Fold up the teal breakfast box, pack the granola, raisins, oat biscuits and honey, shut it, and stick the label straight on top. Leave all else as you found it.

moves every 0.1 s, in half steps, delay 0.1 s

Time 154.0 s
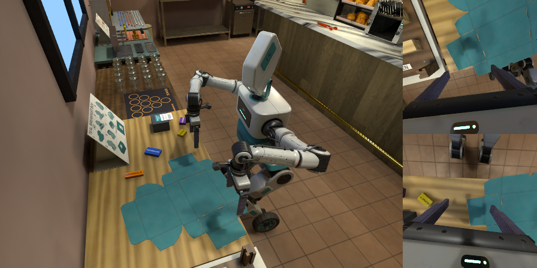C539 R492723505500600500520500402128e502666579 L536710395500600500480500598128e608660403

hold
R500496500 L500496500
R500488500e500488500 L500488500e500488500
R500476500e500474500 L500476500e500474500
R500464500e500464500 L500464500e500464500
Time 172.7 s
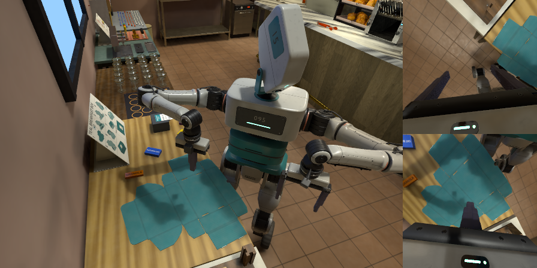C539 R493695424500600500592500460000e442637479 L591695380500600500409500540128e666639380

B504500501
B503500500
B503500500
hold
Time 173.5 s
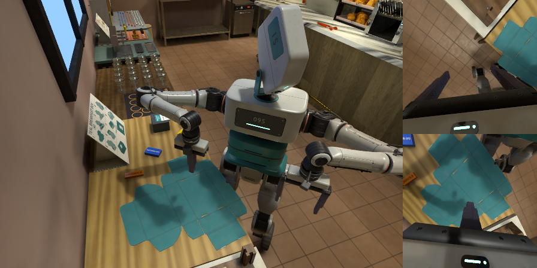C539 R492695421500600500592500460000e441637476 L590695378500600500409500540128e665639378

B500500477
B500500465
R498500501 B500500454
R499500503 L498500501 B500500444
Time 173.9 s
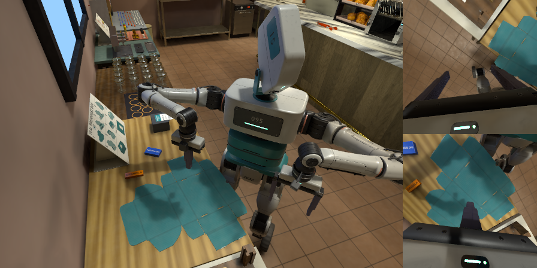C539 R487695429500600500588500452000e441637485 L582695377500600500412500548128e658639372

B499500437
B499500431
B500500427
B500500424
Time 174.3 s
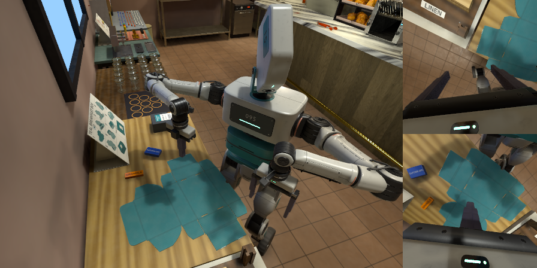C539 R479695448500600500577500436000e445637511 L561695379500600500423500564128e636639359

B500500424
B500500427
B500500431
R500500500 B499500437
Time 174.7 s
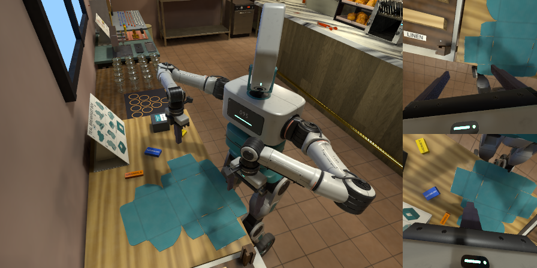C539 R474695471500600500560500420000e455637540 L539695385500600500440500580128e607639348

B499500444
B500500453
B500500464
R499500498 B500500476
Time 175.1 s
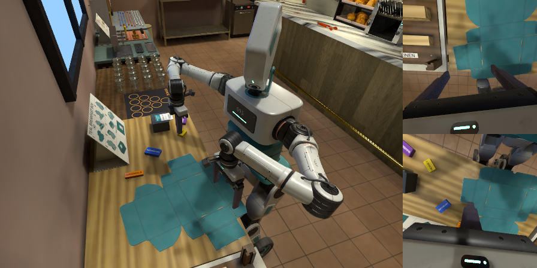C539 R474695488500600500546500411000e468637561 L524695392500600500454500589128e583639345

R501500497 B500500488
R501500497 L502500499
hold
hold
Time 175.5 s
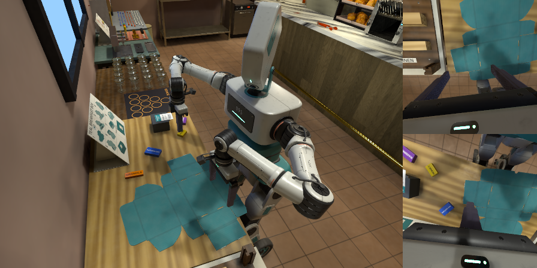C539 R475695491500600500544500410000e472637565 L521695394500600500457500590128e577639345

hold
hold
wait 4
R489518490 L490518489500500500483
R476538478 L481536478500500500460
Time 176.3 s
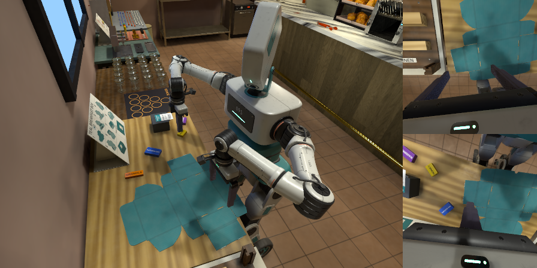C539 R474696490500600500544500410000e471637565 L521696394500600500457500590128e577639345

R467558467 L472554469500498500460
R461570459500498500500 L467564462500498500460
R455576457 L465570459500498500460
R453576456 L463570458500498500460
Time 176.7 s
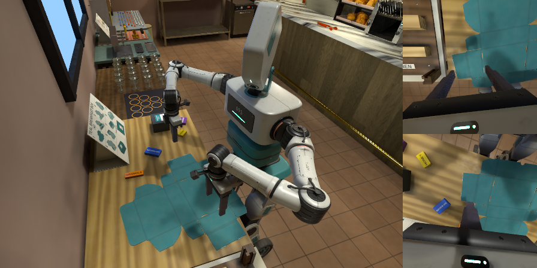C539 R467709483501600501544500410000e468641559 L515708386500600500456500590083e577644344

R455578455498498501500 L463570458498500501460
R455578457e486526456 L463572460499500503460
R462584465 L465580463499498503464e486524504
R468588473499500503500 L467590467e477524507
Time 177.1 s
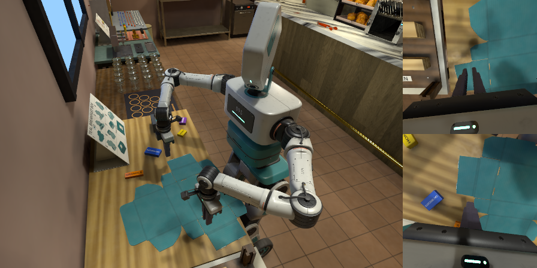C539 R457726473501600500545500411000e464648548 L507725377500600500455500589005e574650345

R474592481 L472598478
R481592489 L478598486
R490574493 L488580493
R497556499 L496562497
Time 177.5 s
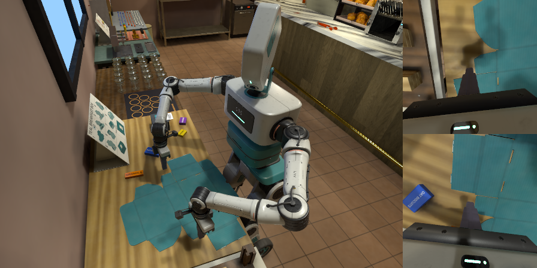C539 R452746470501600500545500411000e463657541 L501746373501600500455500589000e569657347

R499534498 L498538501
R500520500 L500520500
L500508500
R500508500
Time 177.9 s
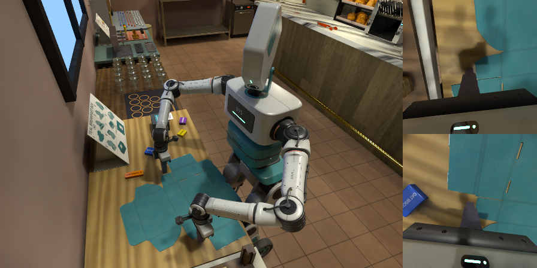C539 R451752470500600500545500411000e463661540 L501752373500600500455500589000e568661348

hold
hold
R505506496 L499504507
R508502489 L497502512
R512502483 L494502520502500499500
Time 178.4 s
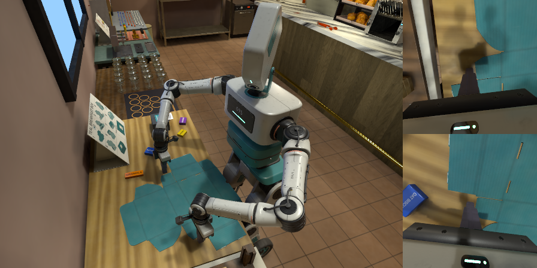C539 R451752470500600500545500411000e463661540 L501752373500600499454501589000e567661348

R511500481 L492500521
R508486485 L492486517
R507472486 L492472515
R501466484 L483466515
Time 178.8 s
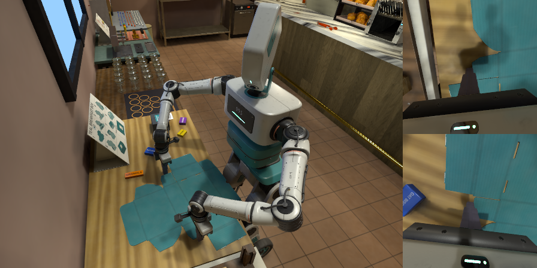C539 R453751468499600501545502411000e463661538 L500752375501600499454502589000e566661348

R494472483 L474472515504502503500
R485480483 L463478511
R482486484496502497500 L457486511504504503500
R479488483 L456490510
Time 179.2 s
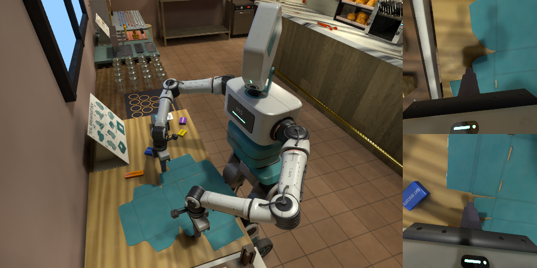C539 R451746467499600502545502411000e462659537 L496746375501600498455502589000e563659349

R477490484496502500500 L456490510
R476492482496502500500 L454490510504502503500
R476492482 L454492510504504503500
R476492482496502497500 L452492511
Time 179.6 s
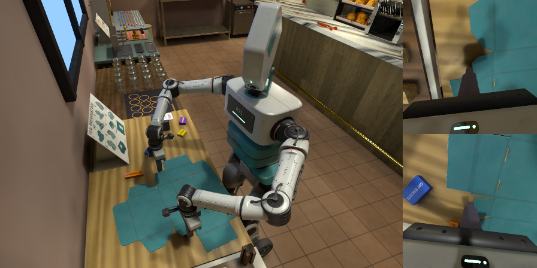C539 R445744465499600502543502410000e462658535 L489744375501600498456502590000e557659352

R476492482 L452492511504504503500
R476492482496502500500 L453492513
R478492482496502500500 L456494514
R479490479 L454492515505502502500
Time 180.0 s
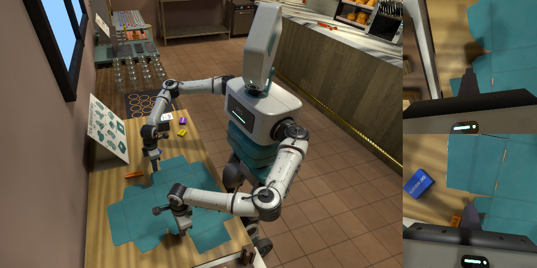C539 R440742464500600501542501409000e462658533 L481742374501600498458503591000e550659355

R482492480495502498500 L458494515506504504500
R486508493489502496500 L478510504512502507500
R487526510481502493500 L495528489520500510500
R489536519473500489500 L504540480526500512500
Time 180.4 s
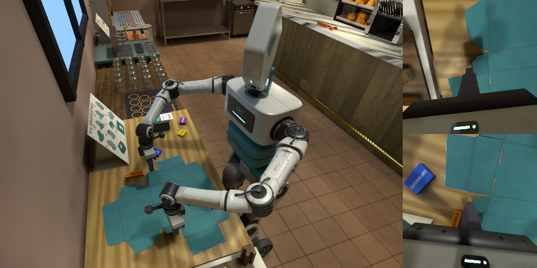C539 R436741463501600499540499409000e462658532 L475741374500600501460499591000e547659358

R490536520469500486500 L505538482531500514500
R493532514473500489500 L505532487528500513500
R497526504478500490500 L502524495523500511500
R508510483481500493500 L492510517518500509500
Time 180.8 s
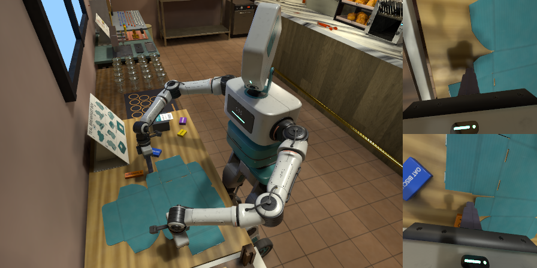C539 R434748467509597479539477411000e464664544 L476749370491597521461477589000e555666354

R514492465487500495500 L484492536511500506500
R517470461492500497500e495486489 L482468542506500504500
R523454450 L478454552
R527458439 L473460561
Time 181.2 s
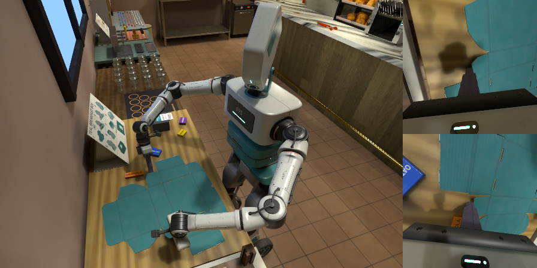C539 R435747464513595470538467413000e465665546 L474747374487595529462468586000e557667353

R522470448 L475470551
R526476446 L476476553
R525490444 L476490558
R525508444 L475508556e470500521
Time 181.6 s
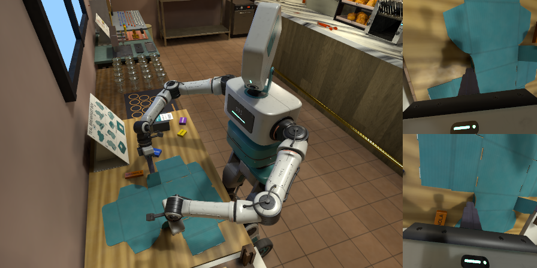C539 R440739451513594469538466414000e463662539 L469740386486594531462466586000e552665355

R522522448 L475520551e469504523
R521538455 L479534545
R516548464 L485546538
R510548478 L490548525
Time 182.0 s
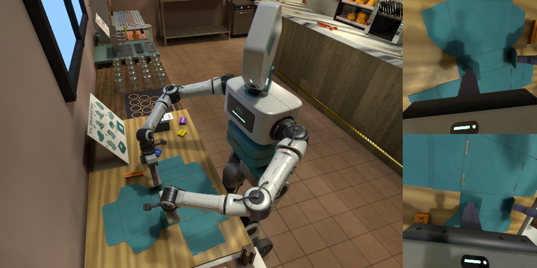C539 R446743440514594469538466414000e463664529 L464743398486594531462466586000e545666361

R506536489 L495538513
R501498497 L498500501
R497464504 L503464496
R496432506504500500500 L502432495497500499500
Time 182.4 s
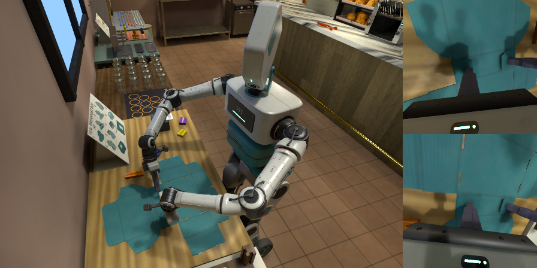C539 R447749437513594469538466414000e464667526 L463749401486594531462466586000e543669363

R499414507508500503500 L504416494494500496500
R499424503509500505500 L502426495491500495500
R498446501508500503500 L501446497494500496500
R500472500 L500470500496500497500
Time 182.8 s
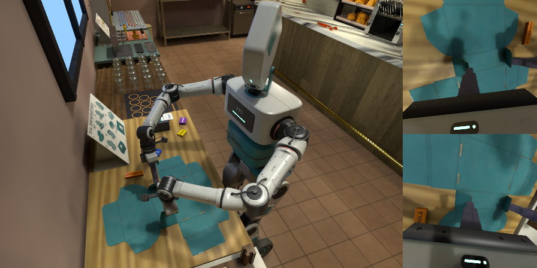C539 R446733438511596473539471413000e462659527 L463734400488596527461471587000e543661361

R500490500
hold
hold
hold
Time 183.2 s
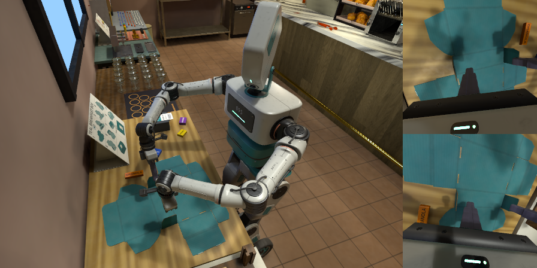C539 R446729438511596475539472412000e462657526 L463730400489596525461473588000e542659361

hold
hold
R510500522504500503500 L523500492496500497500
R519500546508500503500 L546500481492500497500
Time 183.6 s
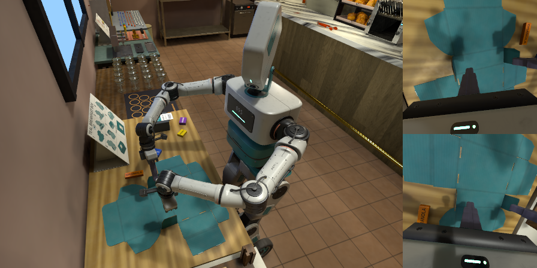C539 R446729438511596475539472412000e462657526 L463730400489596525461472588000e542659361

R528498569511500506500 L568498470489500496500
R536500582514500507500 L585500465486500493500
R545508587513500505500 L596506470486500493500
R552514584512500503500 L597512481489500494500
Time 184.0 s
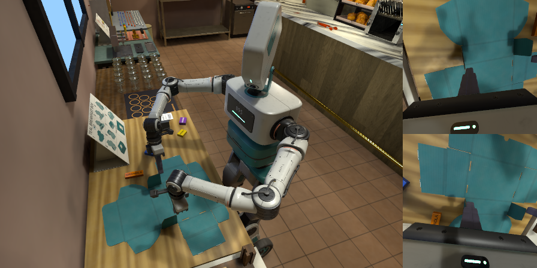C539 R452730451507598482540481410000e462654537 L477730394492598517460481590000e552656354

R560520576512500503500e509492551 L597520490490500493500e560492472
R564522571511500504500 L597524494490500493500e556496478
R564524571510500502500 L597524499491500495500e559498479
R564524571510500502500 L598526501493500494500
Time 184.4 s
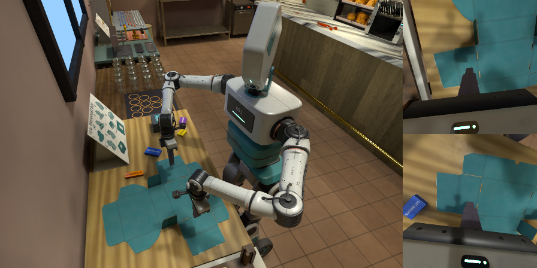C539 R465733469503599490540490409000e464652549 L499733391495599509460490591000e566655347

R564526571510500502500 L597526499492500493500
R563526568510500502500 L595526500493502494500
R557540560508500503500 L584540500493502494500
R544552548505500502500 L565552503494500496500
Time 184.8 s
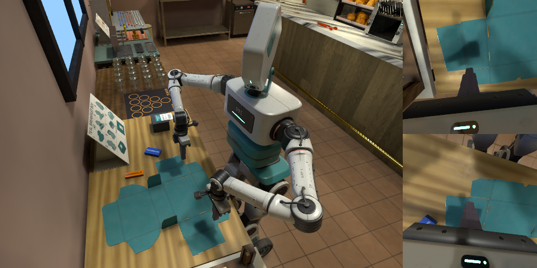C539 R479739484501600497540497408000e467655559 L520739391498600503460497592000e579656344

R526552528504500500500 L538554502
R511544510e498514492 L516544501
R503526501 L504524500
R500508500 L501508502
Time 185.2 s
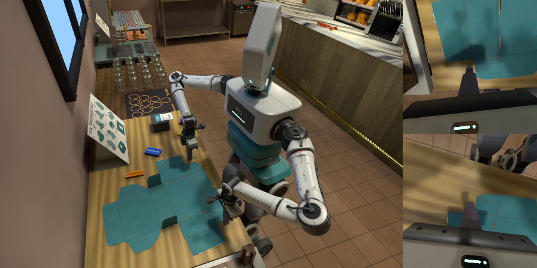C539 R486750491500600500540500408000e469659561 L529750391500600500460500592000e584660344

hold
hold
hold
hold
hold
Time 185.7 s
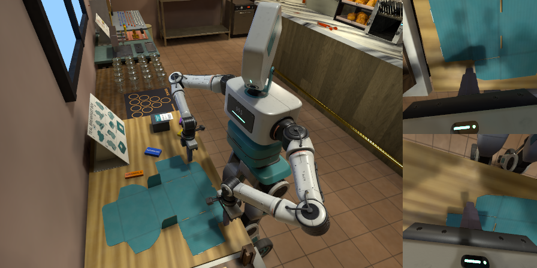C539 R486751491500600500540500408000e469660560 L530751391500600500460500592000e583660344

R501506497 L499504503
R503510496 L497510508
R506508493 L496510511
R505504491 L496506511
R504502489 L497502512
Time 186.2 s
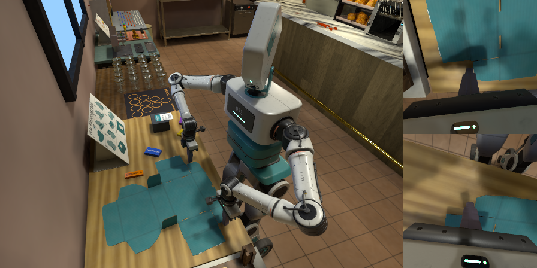C539 R486752490500600500540500408000e468661559 L529752393500600500460500592000e582661344

R506498489 L494500516
R506486489 L494486516
R507470486497498499500 L493470519
R509458481 L490458522
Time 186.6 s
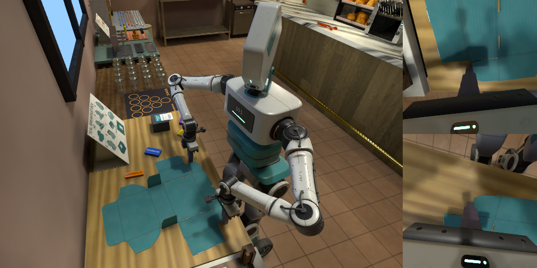C539 R487751489499600502540502408000e467661557 L529751394501600498459502591000e580661345

R510456475 L490456527
R511460473 L488460530
R511470473495500498500 L488470530
R505496491487500495500 L495496513511500506500
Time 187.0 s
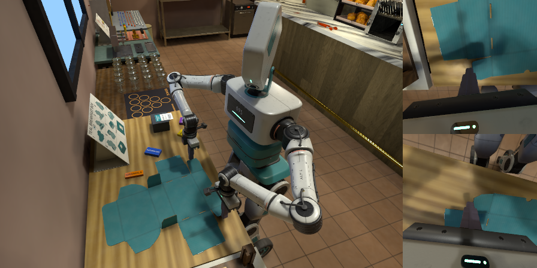C539 R488742486499600502540502408000e466657555 L528742396501600498459502591000e577658345

R496522511481500491500 L506524493521500508500
R491534519474500488500 L509538482529500511500
R492536521469500486500 L509538482531500514500
R494534516470500488500 L507534488528500513500
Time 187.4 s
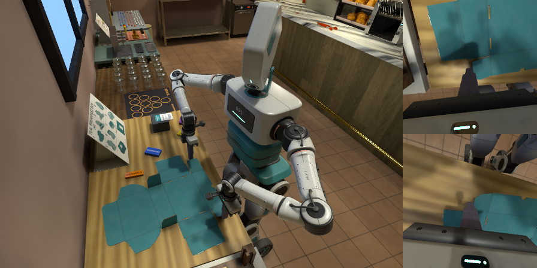C539 R487745488505599490540489409000e471658566 L528745395496599511460489591000e588659343

R496528506476500491500 L504528494523500511500
R505510482483500492500 L492510515518500509500
R516490464489500494500 L483490534512500507500
R519470460492500497500 L481470540506500504500
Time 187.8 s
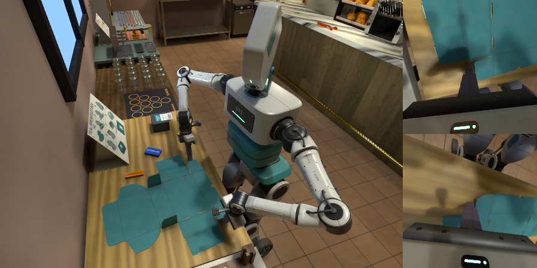C539 R487750488512595472538469413000e479659578 L528750395488595528461469587000e599659344

R523454450 L477454550505500502500e474494497
R527458439 L473458561e461496496
R521470446e465496450 L476472553e453496498
R524476447 L476478553e449500500
